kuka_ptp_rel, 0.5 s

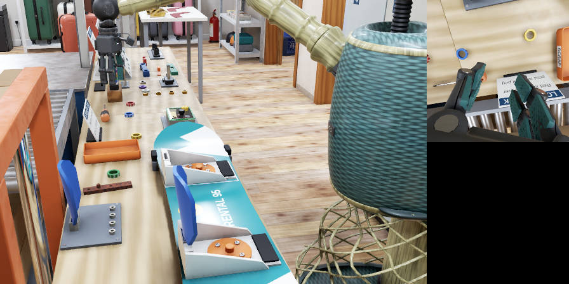R joints 128 35 43 75 126 79 40, 880 -343 186, -1 0 -100, 29 96 0, 52. Torso joints 453. Base. Camera 570 1203 600, -2 -92 -39, -100 2 0

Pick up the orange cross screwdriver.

PTP_REL {A1 -4.92, A2 -1.89, A3 -5.65, A4 -7.80, A5 3.45, A6 -4.48, A7 28.17}
